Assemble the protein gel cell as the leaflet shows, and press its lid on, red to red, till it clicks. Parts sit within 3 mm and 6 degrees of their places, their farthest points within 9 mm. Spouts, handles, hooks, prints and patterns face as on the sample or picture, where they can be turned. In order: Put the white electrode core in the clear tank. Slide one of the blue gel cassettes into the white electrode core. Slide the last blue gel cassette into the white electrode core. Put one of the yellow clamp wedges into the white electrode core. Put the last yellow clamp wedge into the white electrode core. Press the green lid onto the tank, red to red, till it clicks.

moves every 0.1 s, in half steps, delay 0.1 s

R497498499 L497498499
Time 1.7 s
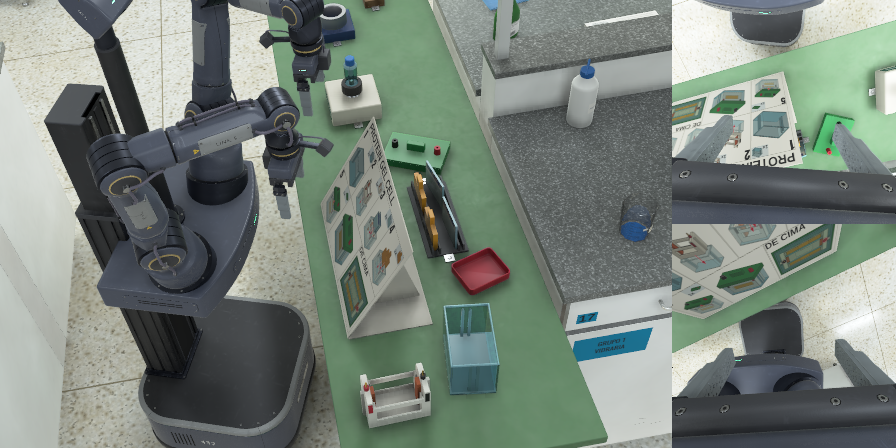C548 R452810556500600500481500402110e380752525 L463796618500600500519500598110e407752670

R497494499 L497494499
R498480501e500482500 L498480501e500482500
R498464501e500464500 L497464502e498464501
R497452502e500456500 L496452501e500456500
R497448499e500458500 L497448499e502458499
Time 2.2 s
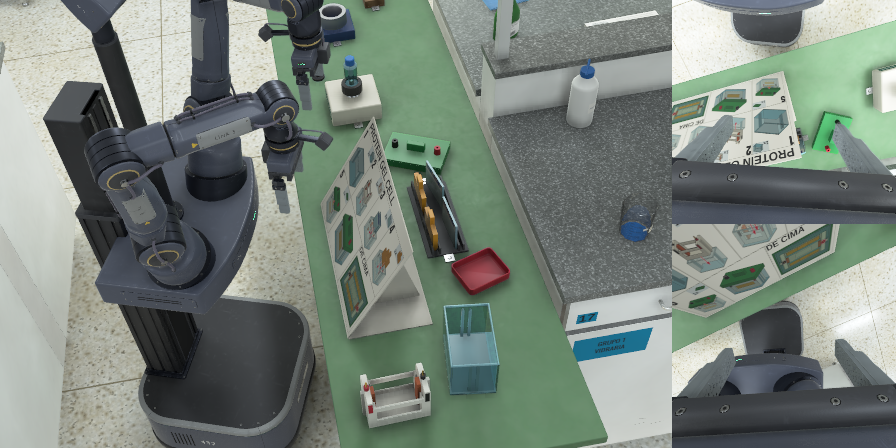C548 R452805556500600500481500402110e380748525 L463790618500600500519500598110e407748670

R497454499e500460500 L500454500e502460499
R497458499e500460500 L498458501e500460500
R498460501e500458500 L496460501e498458501
R498470501e500456500 L496470501e497458502
R496488501
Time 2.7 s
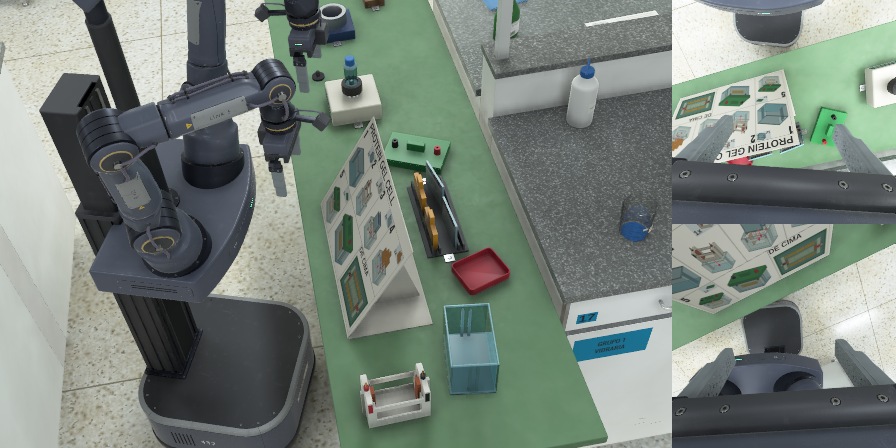C548 R452793556500600500481500402110e380737525 L463778618500600500519500598110e407737670

L498496501
hold
R498496501
L497498499
B501499500
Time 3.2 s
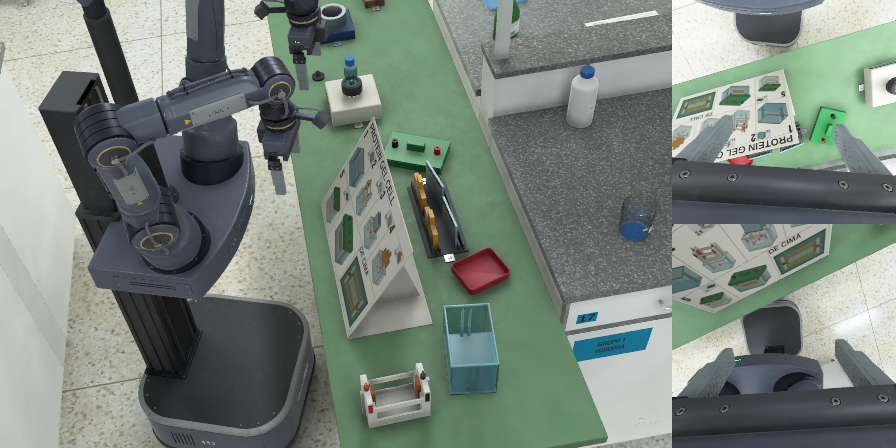C548 R452792556500600500481500402110e380734525 L463778618500600500519500598110e407734670

B504492500
B509479500
B516465500
B521454500
B523449500
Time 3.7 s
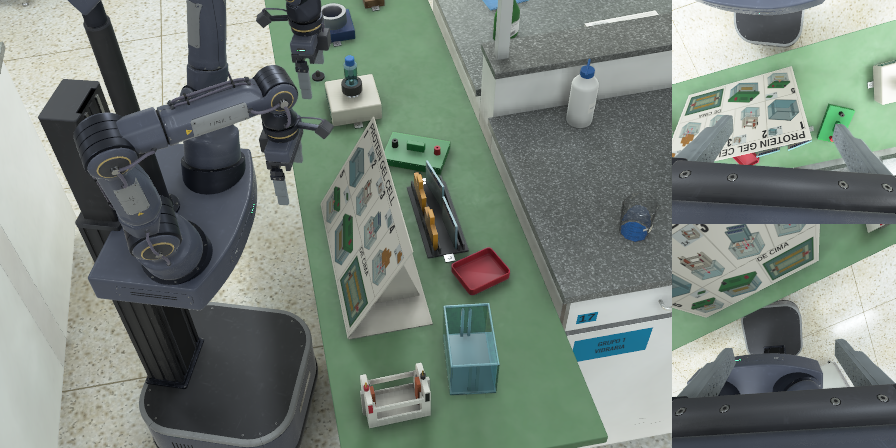C548 R454792545500600500481500402110e382734516 L466778607500600500519500598110e409734662

B523448500
B521452500
B518458500
B514469500
B508483500
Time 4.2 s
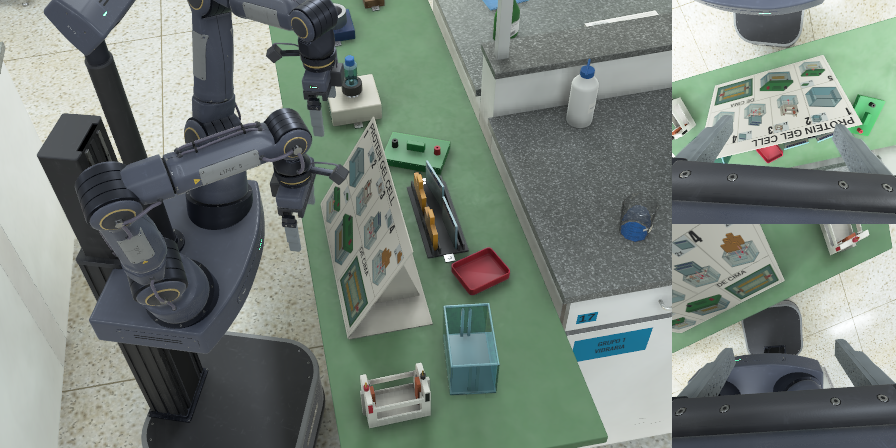C548 R461792517500600500481500402110e389734489 L472778579500600500519500598110e415734634

B505492500
B510490500
B521480500
B531469500
B538462500
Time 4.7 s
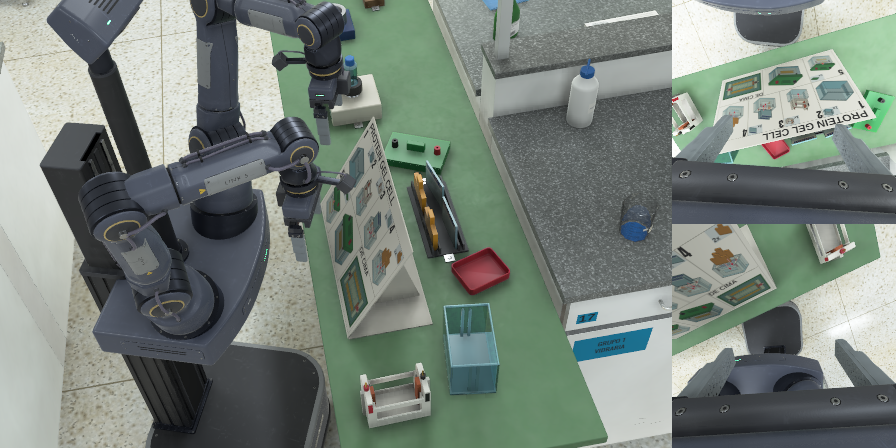C548 R466792509500600500481500402110e393734479 L477777571500600499519501598110e420734624

B541458500
B540459500
B536464500
B529471500
B519481500
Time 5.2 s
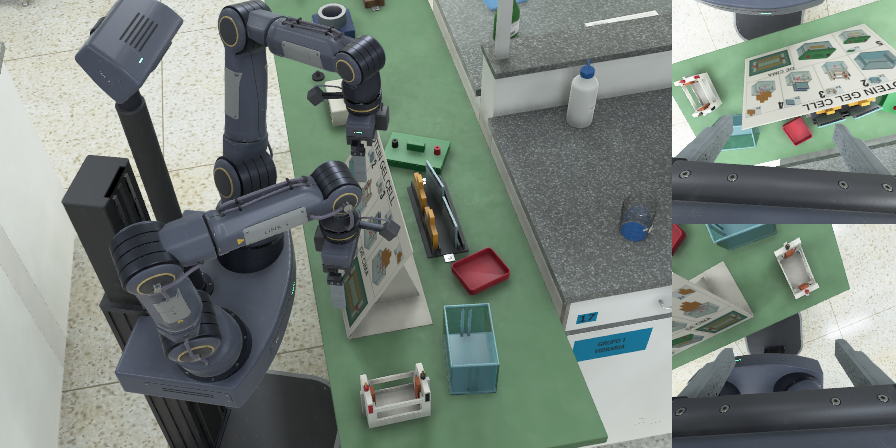C548 R483792483500600500481500402110e409734455 L494778545500600500519500598110e436734600

hold
hold
hold
hold
hold
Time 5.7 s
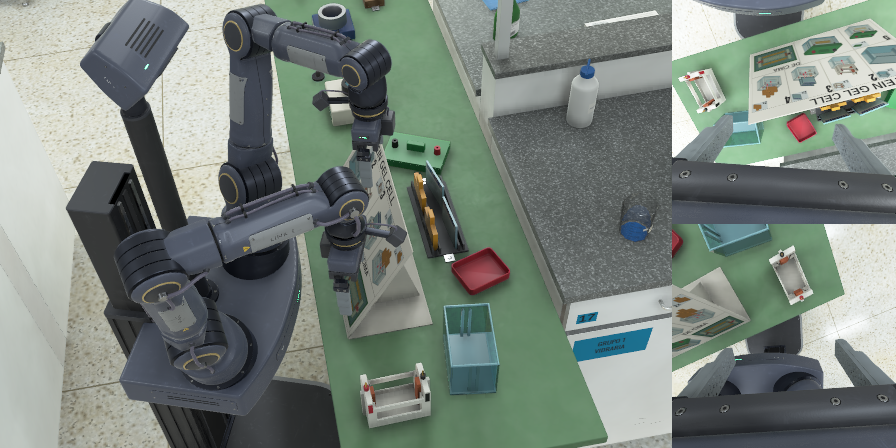C548 R484792481500600500481500402110e413734449 L495777543500600500519500598110e440734595

hold
hold
hold
hold
hold
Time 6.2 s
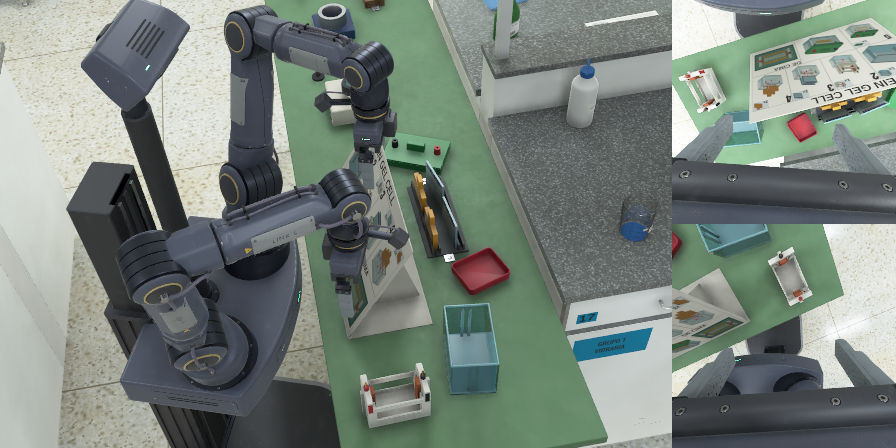C548 R485792480500600500481500402110e413734449 L496778542500600500519500598110e440734594

R500508500500504500460 L506508508500504500460
R502518496500510500460 L515520519500508500460
R505532494500520500460 L528538534500514500460
R510544493500528500460 L542554546500522500460
R513556491500534500463 L553566558500526500460
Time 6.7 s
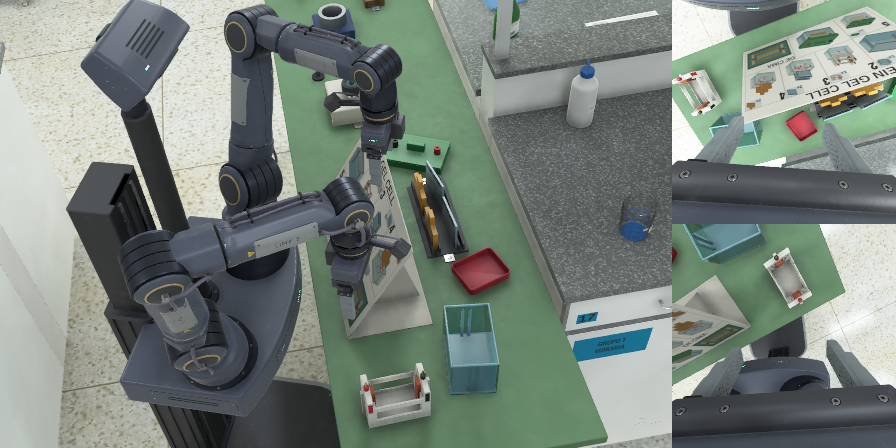C548 R486797479500600500471500404084e414734449 L501784547500600500527500596079e440734595

R515562490500538500500 L559572564499528498460
R515564490500540500500 L560574565499530498468
R515562490500538500500 L557574565502530499500
R514562488499538498500 L556572563502530499500
R515564487499538498500 L556574563499530498500
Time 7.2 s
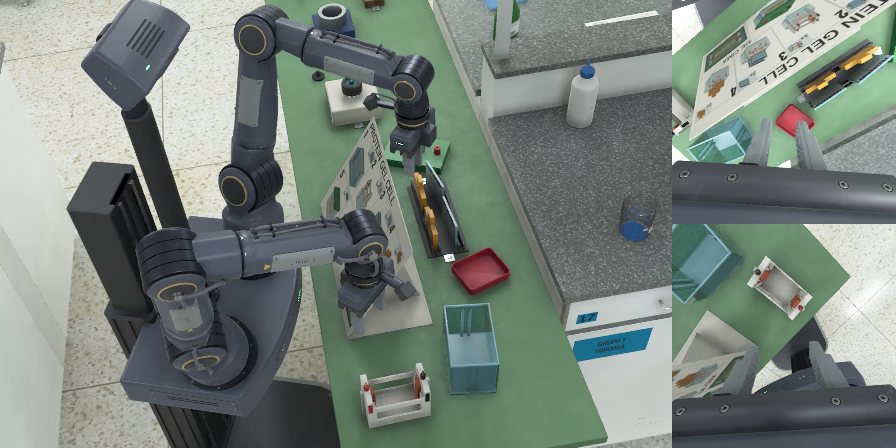C548 R491814476499600500440500420055e420734450 L517803564499600500551500586026e445734594

R515562490500538500500 L548574566499530498500
R515562490502538499500 L539572573502530499500
R515562490501538497500 L523572579502528499500
R515560487499538498500 L514572583501528497500
R515562490500538500500 L509574586499530498500
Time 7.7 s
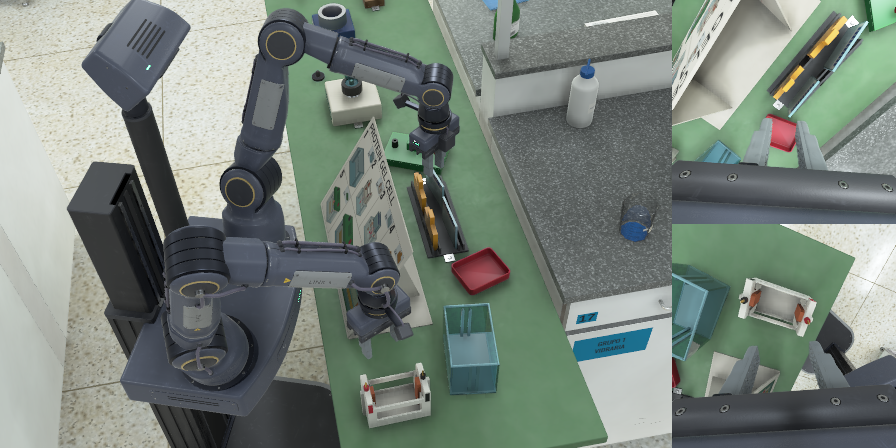C548 R496832473500600500415500447055e428735452 L528824583499600500573500569026e455737594

R515562490500538500500 L507572588500530500500
R514558488500534500500 L504572587502530499500
R512550489500530500500 L504572587502530499500
R507536493499524498500 L505570584500528500500
R505522497499514498500 L505564577500526500500
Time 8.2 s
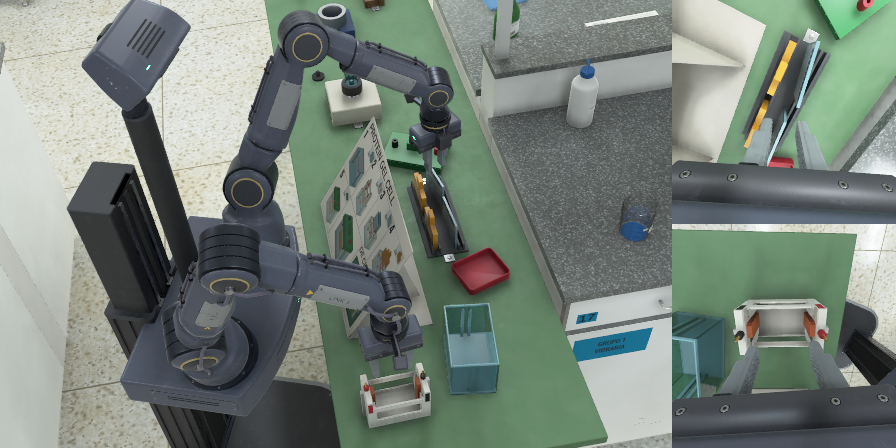C548 R500847471499600500403499476055e440739455 L530844607499600500589501546026e463742599

R501510497500506500500 L502552562501522497500
L501536543502516499500
L500516522502508499500
L499504506
hold
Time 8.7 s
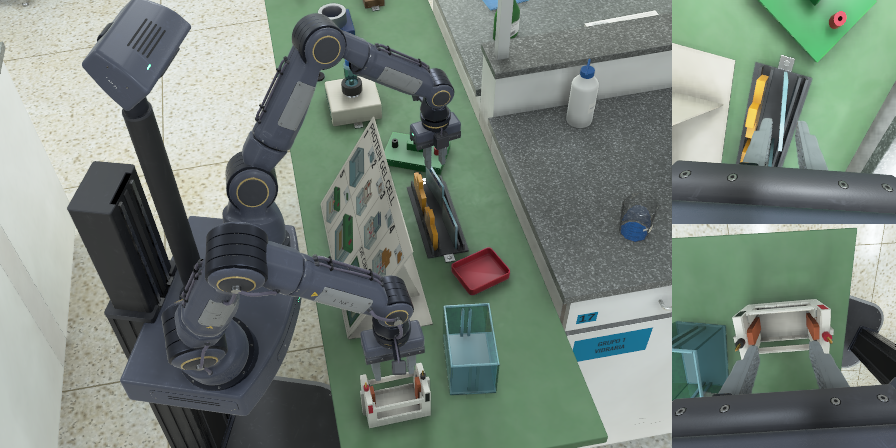C548 R500849470499600500402499480055e443739456 L531855619500600500594500533026e470748604

hold
hold
hold
R496498498 L496494498
hold
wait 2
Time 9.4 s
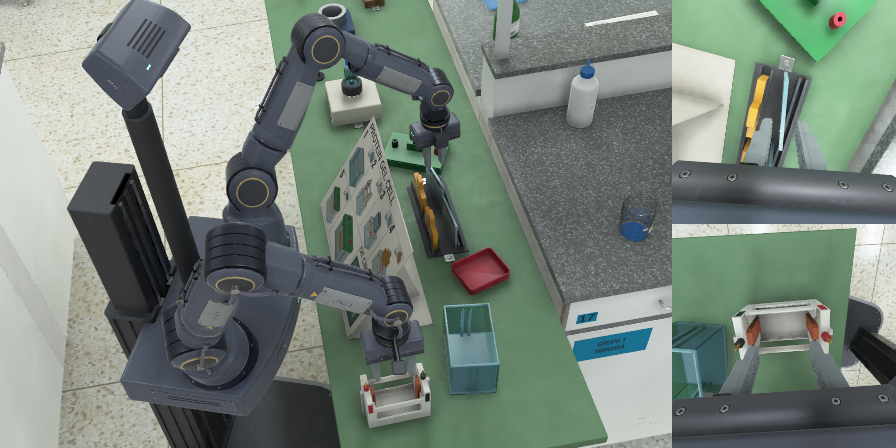C548 R500849470499600500402499480055e442739456 L531854619500600500594500533026e470748604

R498508501
R498518501
R498532501502502499500
R498542501
R498550501
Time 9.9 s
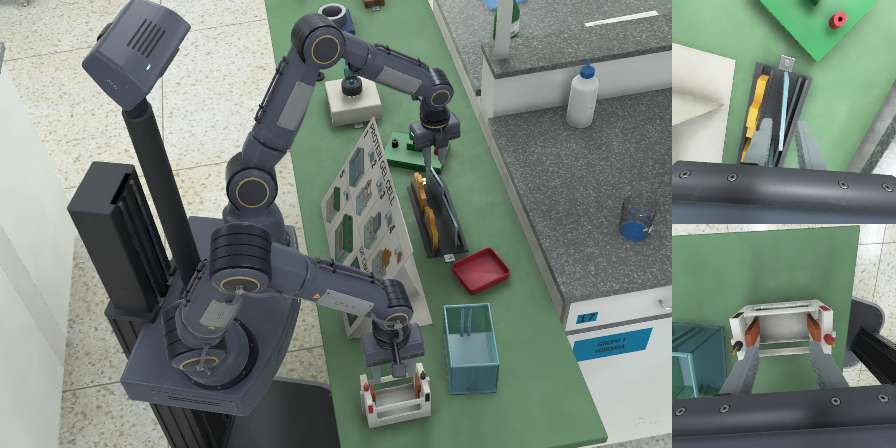C548 R500853470500600500402500481055e445740457 L531854619500600500594500533026e470748604

R497550499
R497544499
R497534499499500498515
R497522499
R497512499
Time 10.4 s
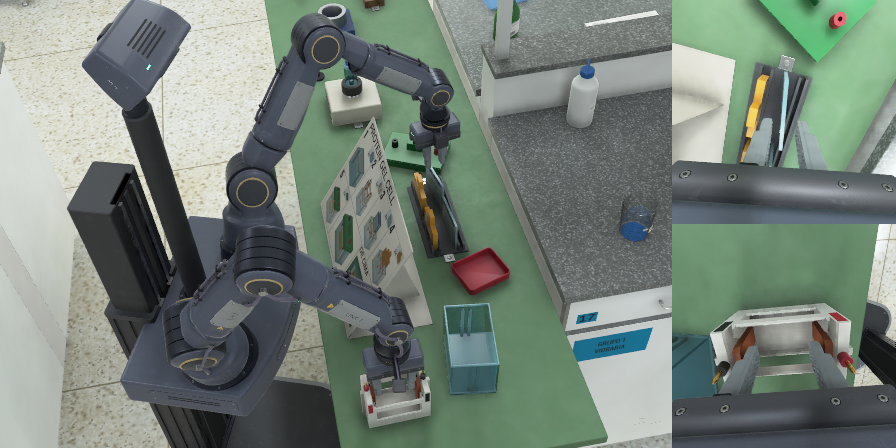C548 R500865471500600500402500481055e453745459 L531854619500600500594500533026e470748604

hold
hold
hold
hold
R496494498
R496482498
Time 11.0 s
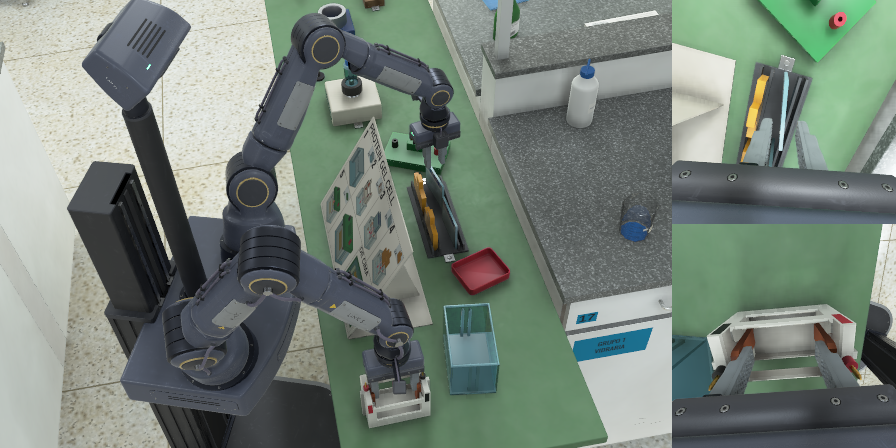C548 R500867471500600500402500481067e454745459 L531854619500600500594500533026e470748604

R500460500500498500500
R501446502500492500500
R504438502502484499500
R505436504502478499500
R509436506500470500500
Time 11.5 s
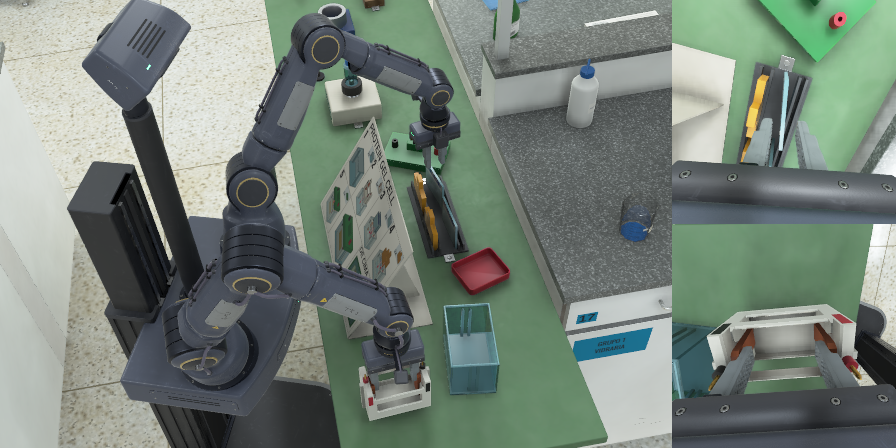C548 R501856471500600500403500475067e447742457 L531854619500600500594500533026e470748604

R510436508500464500500
R510438508500462500500
R512442506500464500500
R518452512500464500500
R524462517500464500500
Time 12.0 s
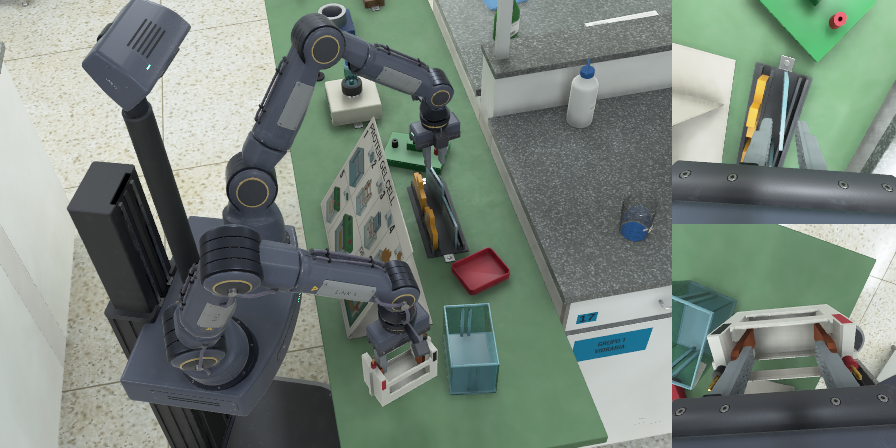C548 R504840473500600500416500446067e440739455 L531854619500600500594500533026e470748604

R535474522500462500500
R542488525500462500500
R547496529502462499500
R548498530501464497500
R549498532499464498500
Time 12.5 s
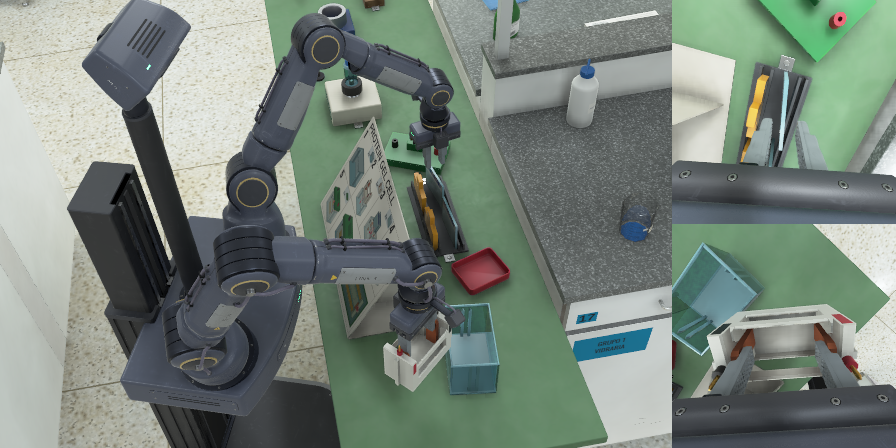C548 R514835479499600500439500420067e447742456 L531854619500600500594500533026e470748604

R549498532500464500500
R549498532500462500500
R548498530502462499500
R546498531502464499500
R547498529500464500500
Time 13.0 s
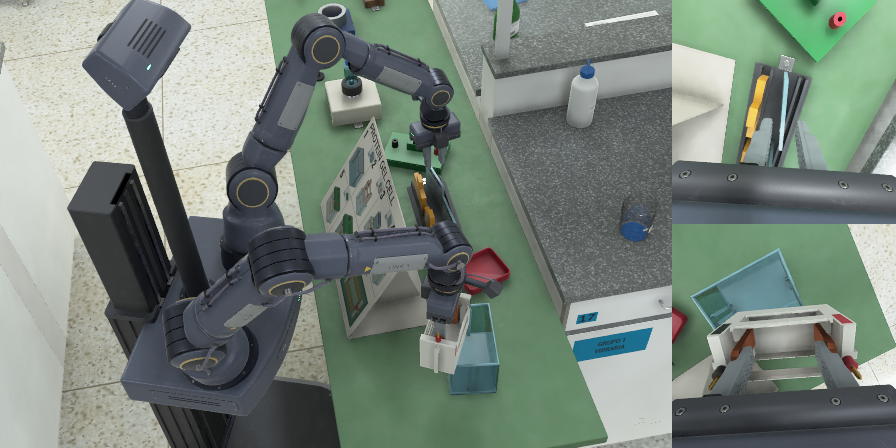C548 R528835488499600500471500404067e459749461 L531854619500600500594500533026e470748604

R545498530499466498500
R539498524501472497500
R527496518502478499500
R516496509500486500500
R505498504 L498498497
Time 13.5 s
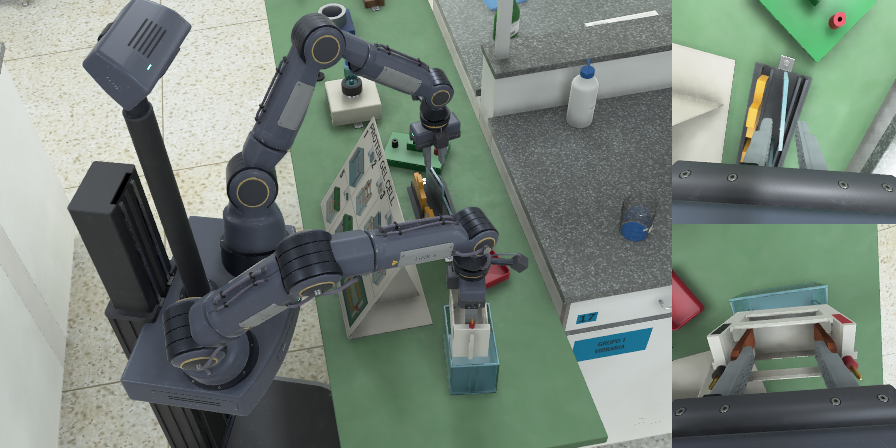C548 R539835495500600500498500400067e469756466 L531854619500600500594500533026e470748604

hold
hold
hold
R498498497 L496506498
R498502497 L498516497
R499510498502498499500 L498528497
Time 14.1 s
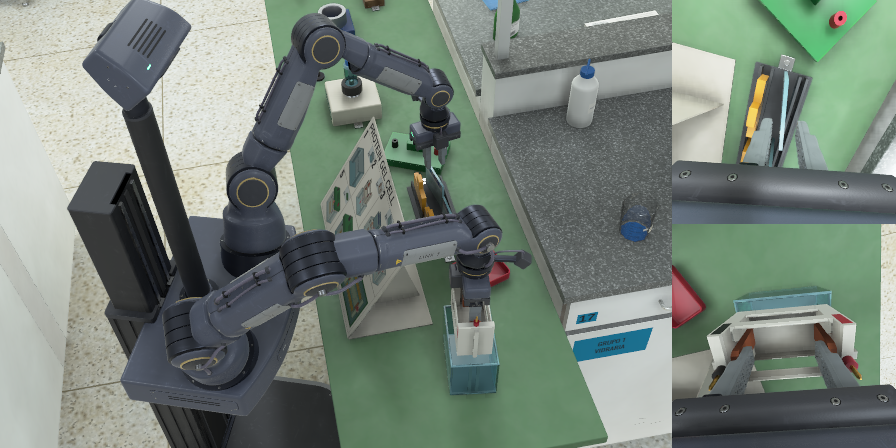C548 R540835496500600500501500400067e470757466 L531855619500600500594500533026e470748604

R497518499 L498536497
R496526498 L498538497
R496530498 L498532497500498500475
R496540498 L496522498
R497548499 L497512499
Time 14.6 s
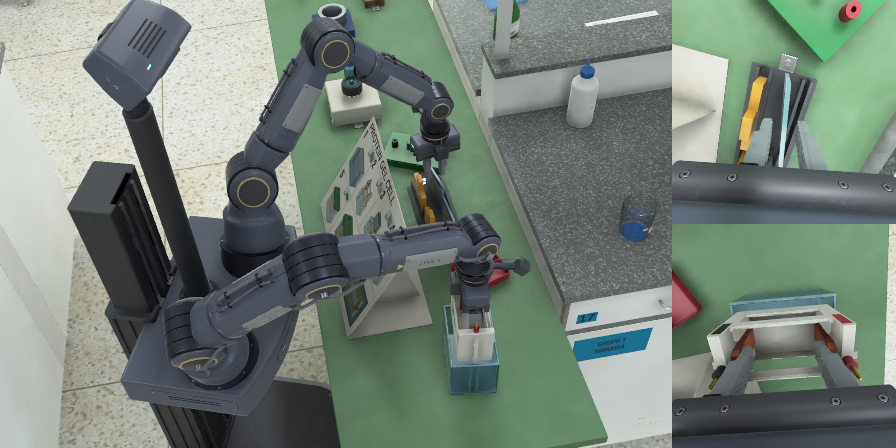C548 R540841496500600500502500400067e471758466 L531864618500600500594500534026e475752605

R499556498e519524496
R496562498e522528497
R496564498e522528500
R497558499
R497548499
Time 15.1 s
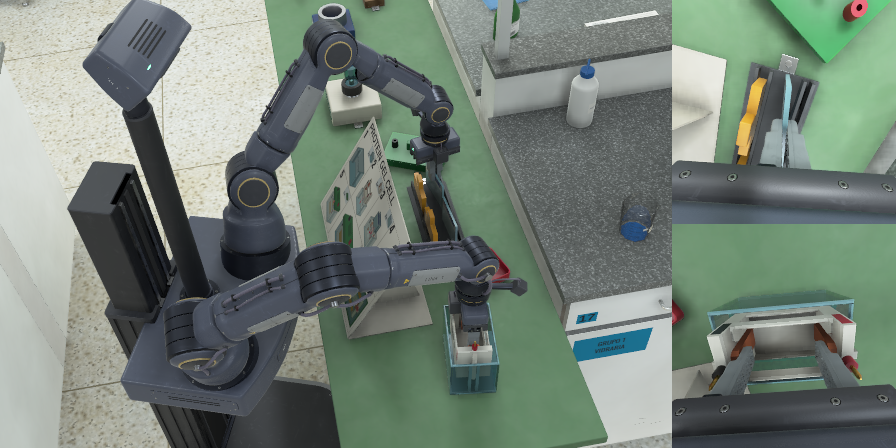C548 R540856496500600500502500400067e475764466 L531866619500600500594500534004e475753605

R499536498500500500490
R498520497
R498508497
hold
hold
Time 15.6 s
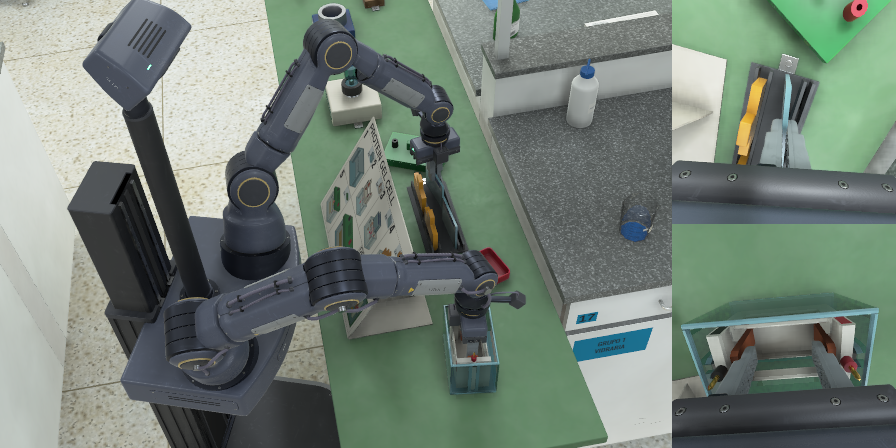C548 R540865496500600500502500400057e478768466 L531866619500600500594500534004e475753605

R497500499
hold
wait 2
R499488498 L497490499
R499474498 L497478499
R497454499 L499458498
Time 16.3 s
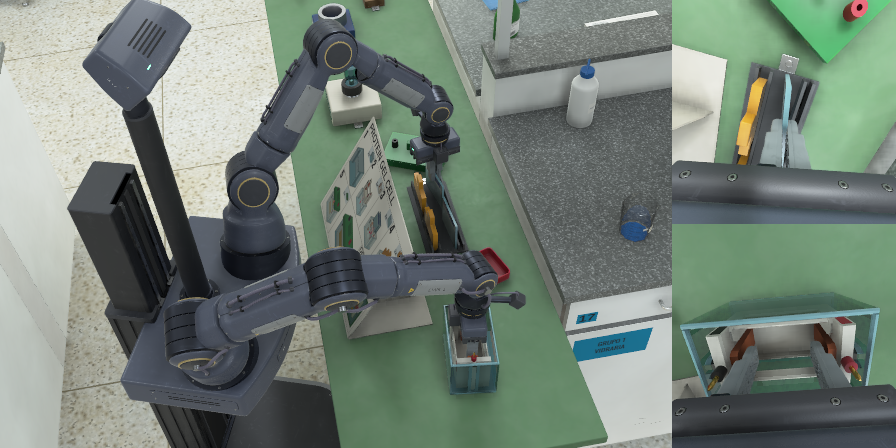C548 R540865496500600500502500400057e478768466 L531865619500600500594500534004e475752605

R496440498 L501442494
R492432496 L511430488500502500500
R485432493 L522424480500504500500
R466442482 L539420465500506500500
R445460470 L548424454500506500500
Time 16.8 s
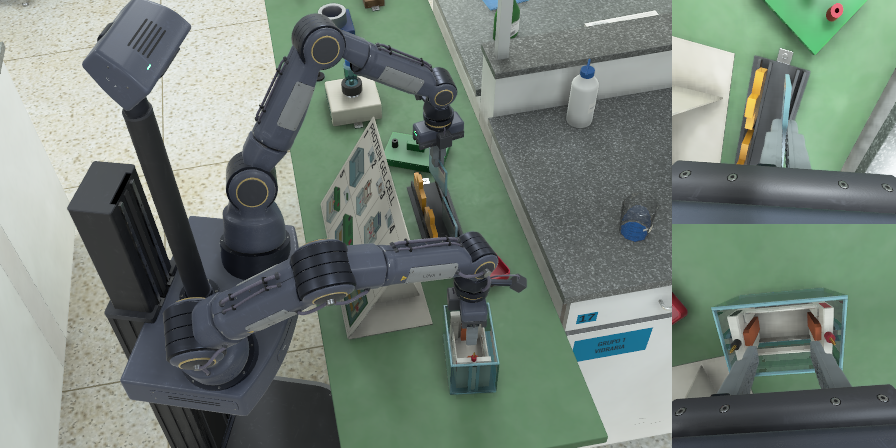C548 R539850495500600501502501400057e473761465 L534850616500600500595500533004e470747603

R422478457 L551432443500506500500
R405490447 L546440434500508500500
R395496444 L532456419500508500500
R396498445 L517474408499508498500
R400498448 L506488396499508498500
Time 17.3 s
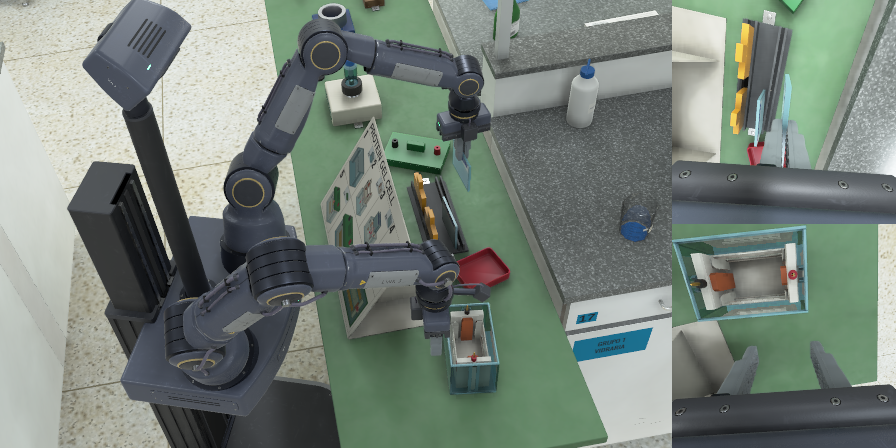C548 R518844484500600501502501400057e456747455 L546834601499600500596501526004e473747597

R410500451 L498494389500508500500
R432500465 L495498387500506500500
R455500478 L493500388500506500500
R476498487 L493500388500508500500e513498452
L494498390499508498500
